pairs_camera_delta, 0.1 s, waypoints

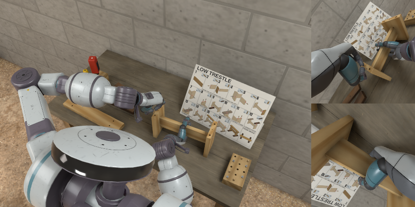R 162 96 1375, 43 -79 43, 11 52 85, 24, tips 22 29 150, 30 81 151, 5 66 151. L -10 30 1300, 1 42 91, -84 49 -22, 0, tips 24 -46 133, 27 -69 135, 9 -56 79. Base. Camera 1222, -4 -64 -77

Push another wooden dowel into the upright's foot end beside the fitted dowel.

R: position x=-1 y=+0 z=-1 rotation rx=-0.2 ry=+0.7 rz=-0.8 grip=-15 thumb thumb_x=+5 thumb_y=+43 thumb_z=-14 index index_x=+0 index_y=-14 index_z=-3 middle middle_x=+1 middle_y=-8 middle_z=-3 | L: position x=+4 y=+11 z=+6 rotation rx=-0.4 ry=+0.3 rz=-0.1 grip=+1 thumb thumb_x=+1 thumb_y=-5 thumb_z=-2 index index_x=+1 index_y=+4 index_z=-2 middle middle_x=+0 middle_y=+0 middle_z=+1 | base forward=+0 left=+0 turn_left=+0.0
